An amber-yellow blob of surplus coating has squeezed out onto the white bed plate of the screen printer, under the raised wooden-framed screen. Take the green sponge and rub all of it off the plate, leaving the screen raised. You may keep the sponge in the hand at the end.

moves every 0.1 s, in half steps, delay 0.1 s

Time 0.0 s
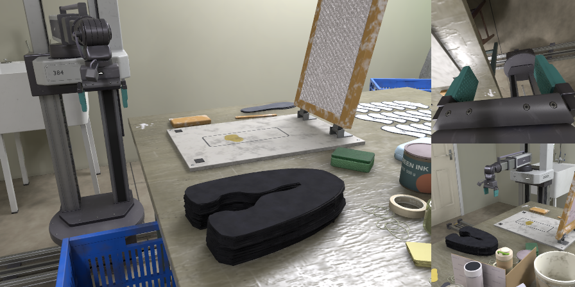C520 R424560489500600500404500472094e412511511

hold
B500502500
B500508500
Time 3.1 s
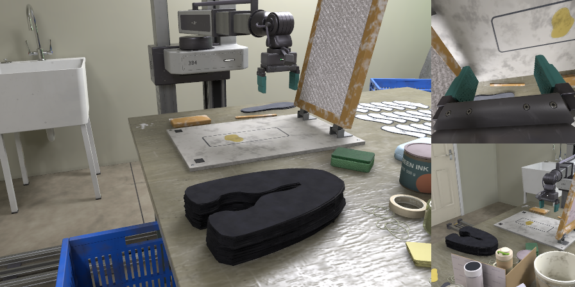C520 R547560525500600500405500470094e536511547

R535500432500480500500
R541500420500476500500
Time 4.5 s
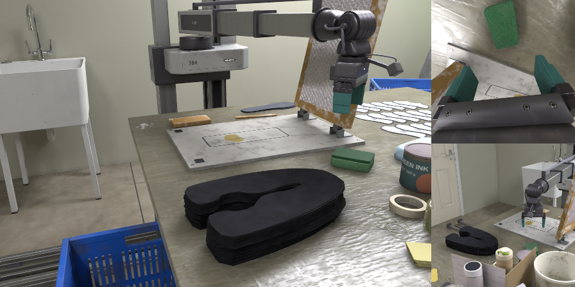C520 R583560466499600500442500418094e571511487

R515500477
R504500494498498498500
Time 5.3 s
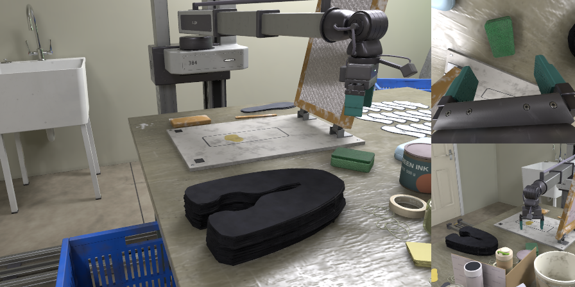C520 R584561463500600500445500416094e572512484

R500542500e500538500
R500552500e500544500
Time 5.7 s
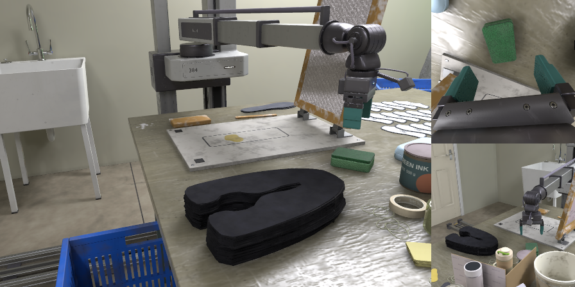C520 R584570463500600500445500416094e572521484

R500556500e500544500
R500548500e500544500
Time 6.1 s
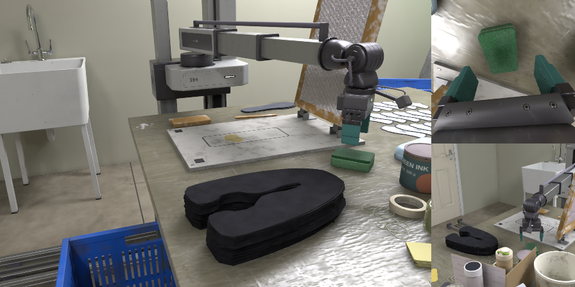C520 R584579463500600500445500416094e572531484

R500500500
hold
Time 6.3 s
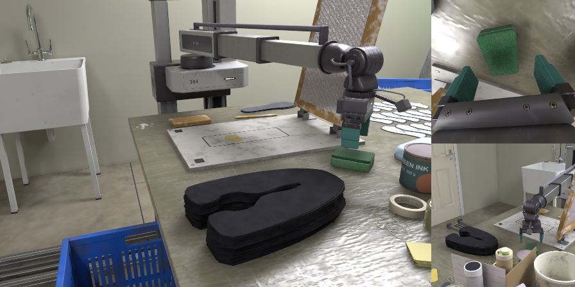C520 R584579463500600500445500416094e572531484

hold
R500502500
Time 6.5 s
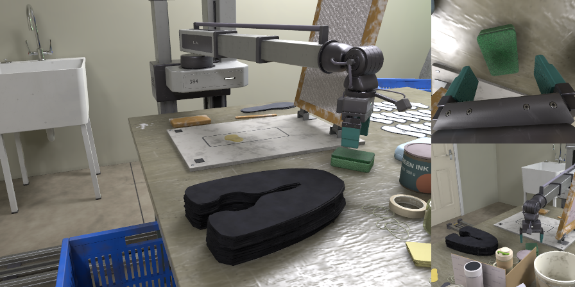C520 R584579463500600500445500416094e572531484

R500510500e500510500
R500524500e500524500
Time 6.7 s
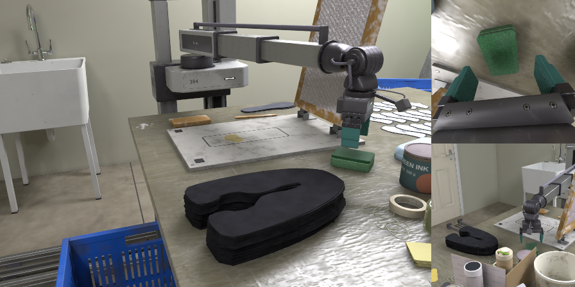C520 R584580463500600500445500416094e572531484

R500540500e500536500
R500550500e500544500
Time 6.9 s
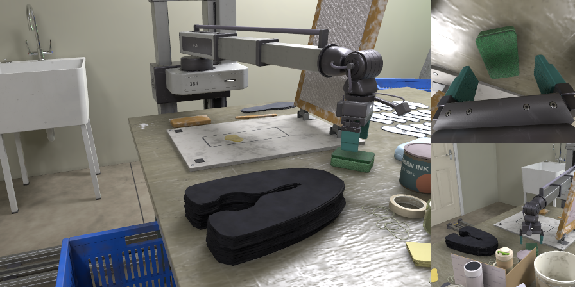C520 R584584463500600500445500416094e572535484

R500552500e500546500
R500546500e500544500
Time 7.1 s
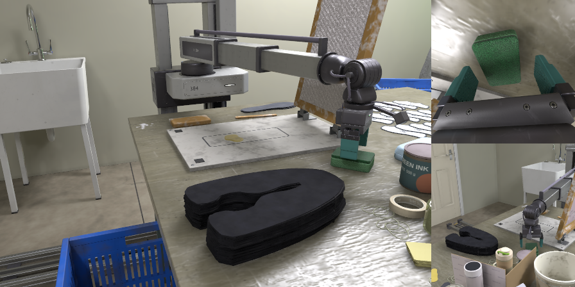C520 R584589463500600500445500416094e572540484

R500532500e500532500
hold
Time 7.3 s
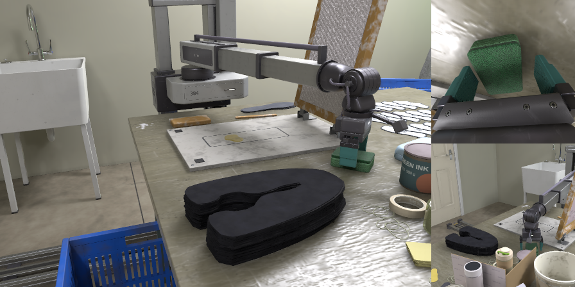C520 R584593463500600500445500416094e572545484

hold
hold
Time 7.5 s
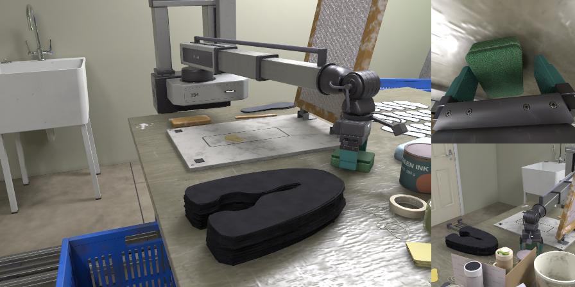C520 R584593463500600500445500416094e572545484

hold
R500500504500500500460
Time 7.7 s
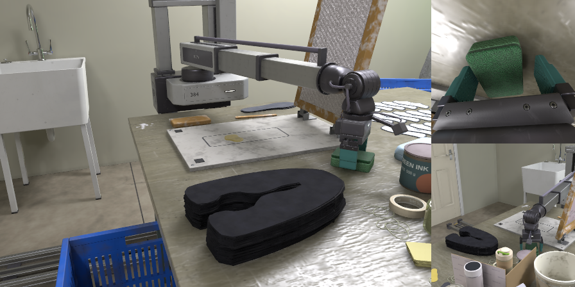C520 R584593463500600500445500416094e572544484

R498500508500500500460
R498500506500500500460
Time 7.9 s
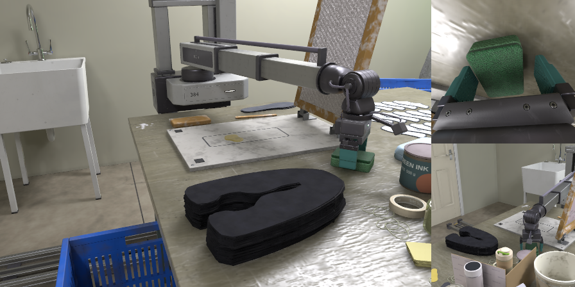C520 R584593463500600500445500416091e572544485

R500500502500500500460
R500502500500500500460
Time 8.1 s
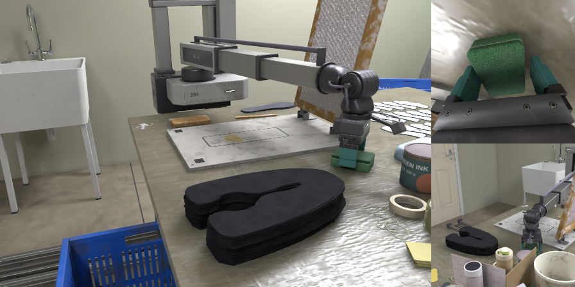C520 R584593464500600500445500416073e572544485

R500500500500500500460
hold
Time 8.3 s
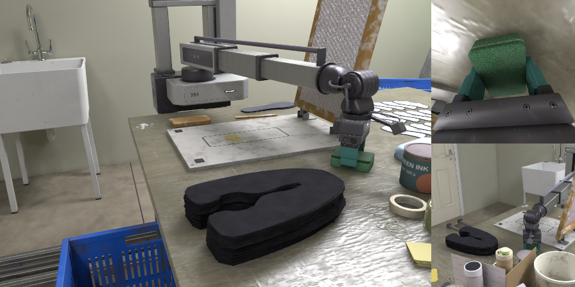C520 R584593464500600500445500416056e572545486

hold
hold
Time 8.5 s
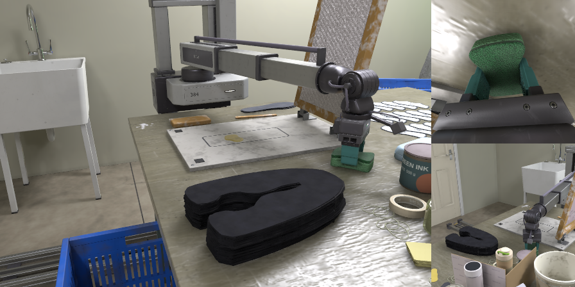C520 R584593464500600500445500416039e572544485

hold
hold
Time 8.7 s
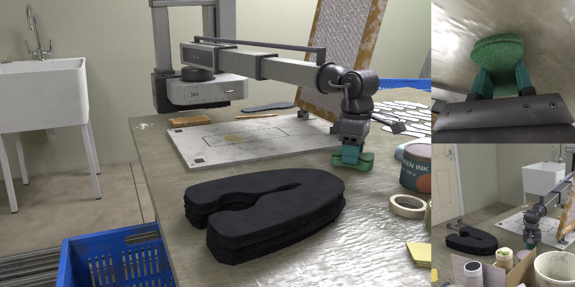C520 R584593464500600500445500416036e572544485

R500496500
R500484500500500500497e500482500
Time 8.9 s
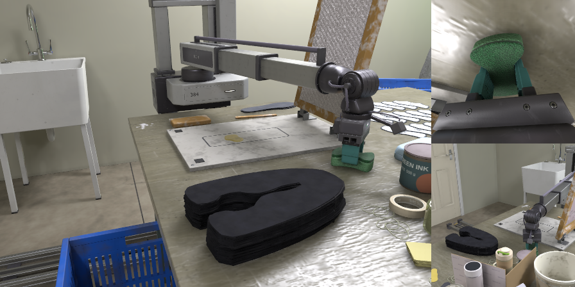C520 R584593464500600500445500416035e572544486

R500468500500500500497e500468500
R500458500e500458500
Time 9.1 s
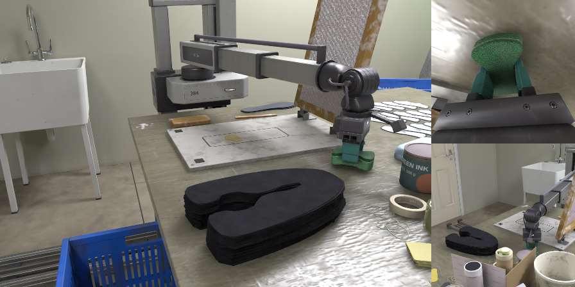C520 R584590464500600500445500416035e572541486

R500460500e500460500
R500476500e500476500
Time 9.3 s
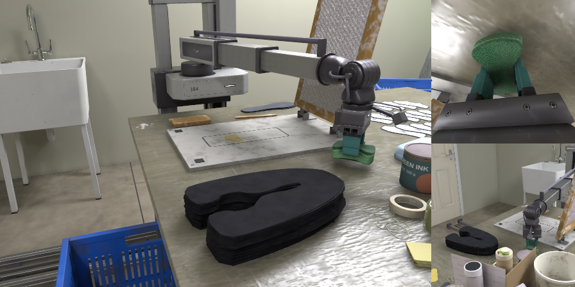C520 R584585464500600500445500416035e572537486

R500492500
hold
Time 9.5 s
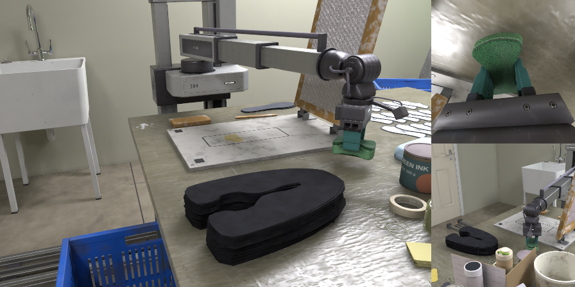C520 R584584464500600500445500416035e572535486

hold
hold
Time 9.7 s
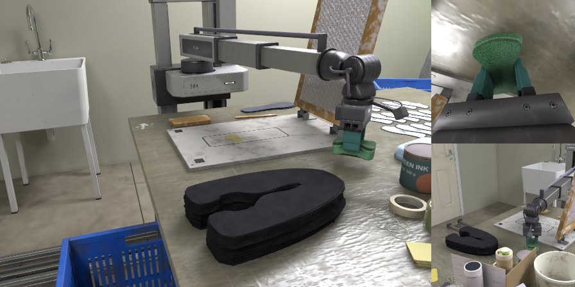C520 R584584464500600500445500416035e572536486

R479500515
R457500530
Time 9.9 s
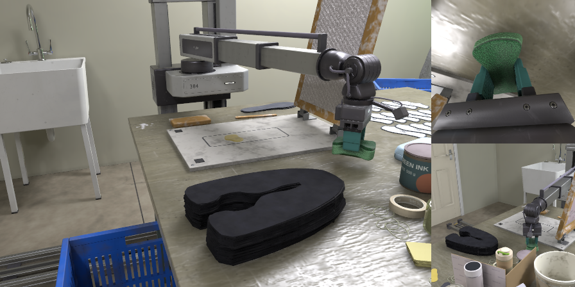C520 R583585465500600500445500416035e571536487

R434498545
R422500553
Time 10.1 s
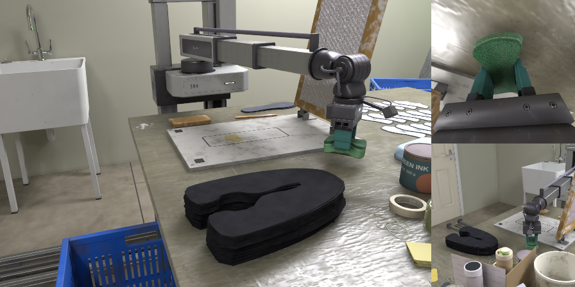C520 R576584469500600500445500416035e564536492

R416500558
R419498560
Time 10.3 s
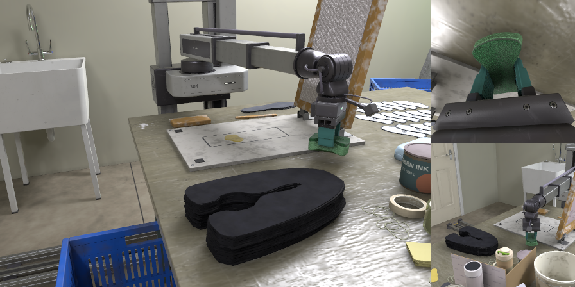C520 R567584476500600499445500416035e556536498

R417500560
R417500560
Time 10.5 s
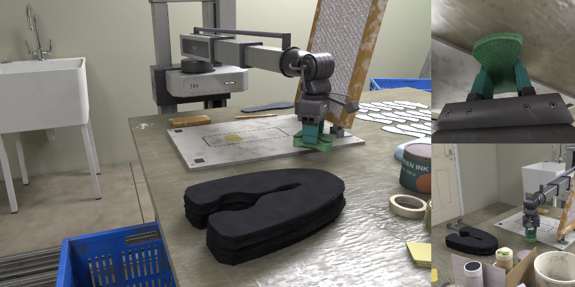C520 R558584482500600499445500416035e547536505

R418500558
R418500558
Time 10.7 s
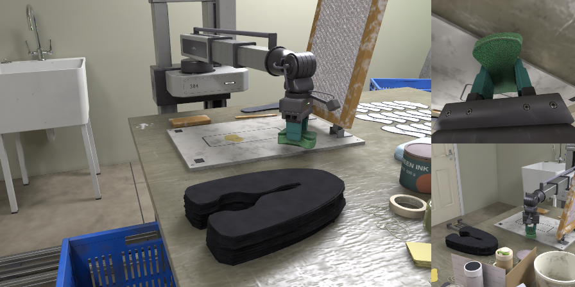C520 R549584489500600499445500416035e539536512

R418500558
R416500558
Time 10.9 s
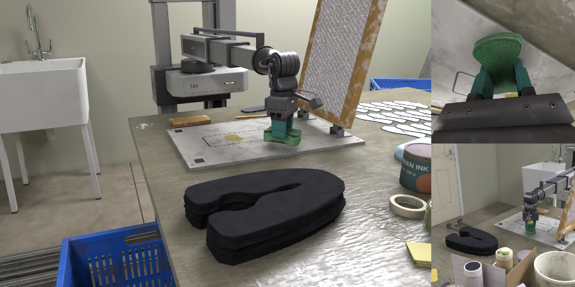C520 R540584495500600499445500416035e531536518

R416500558
R418500558
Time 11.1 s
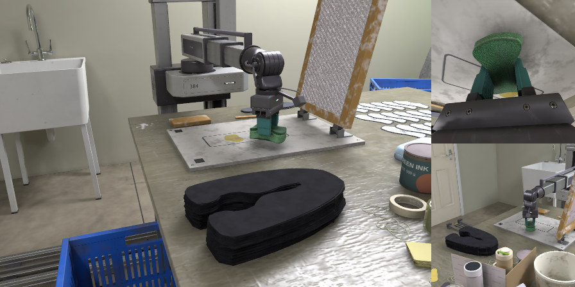C520 R531584501500600499445500416035e523536525

R418500558
R418500558
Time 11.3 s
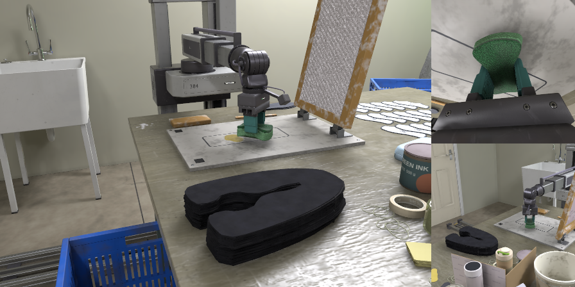C520 R522584508500600499445500416035e515536532

R434500547
R453500532
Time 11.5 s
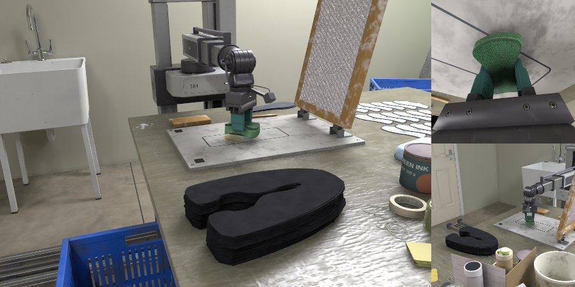C520 R514584513500600499445500416035e508536537

R477500517
hold
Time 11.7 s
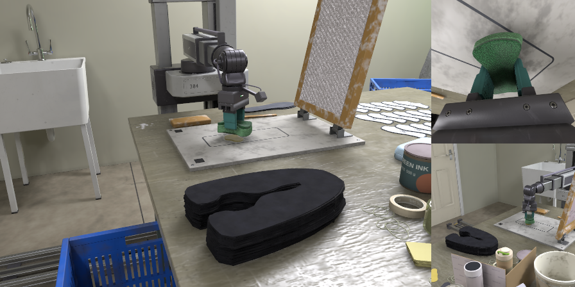C520 R511584515500600500445500416035e506536539

hold
hold
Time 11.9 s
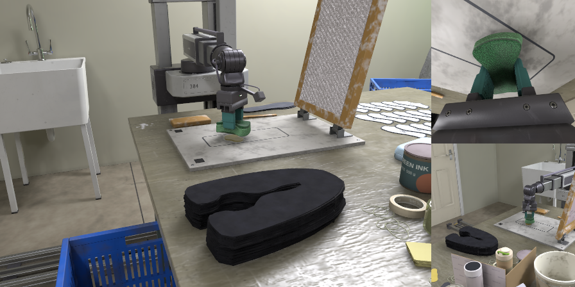C520 R511584515500600500445500416035e506536539

hold
hold
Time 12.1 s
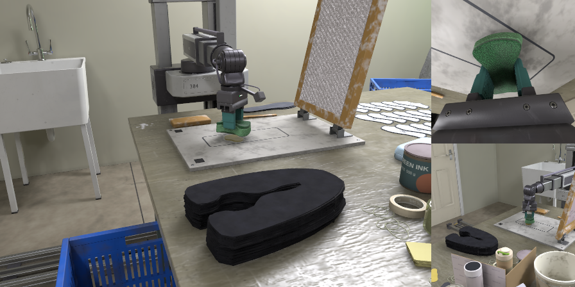C520 R511584515500600500445500416035e506536539

hold
hold
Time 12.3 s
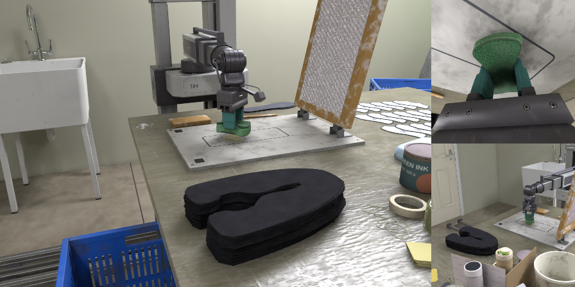C520 R511584515500600500445500416035e506536539

R502504500
R502518500e500518500
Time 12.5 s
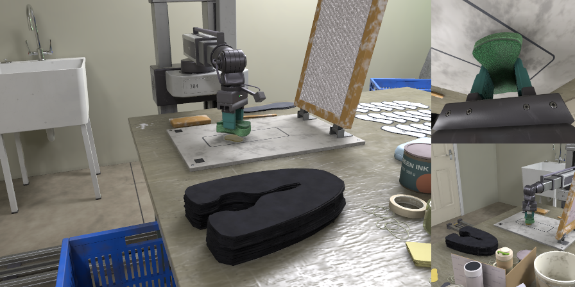C520 R511585515500600500445500416035e506536539

R500532500e500532500
R500538500e500538500
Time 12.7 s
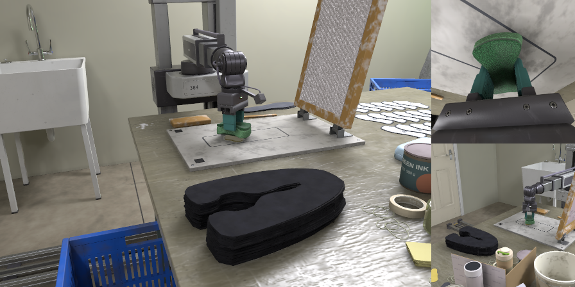C520 R511588515500600500445500416035e506539539

R500530500e500530500
R500516500e500516500
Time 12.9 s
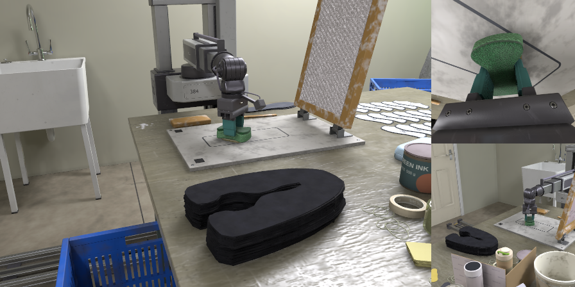C520 R511591515500600500445500416036e506543539

hold
hold
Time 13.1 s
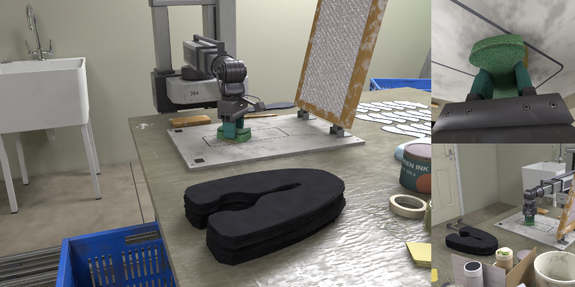C520 R511592515500600500445499416036e506543539

hold
R502502502
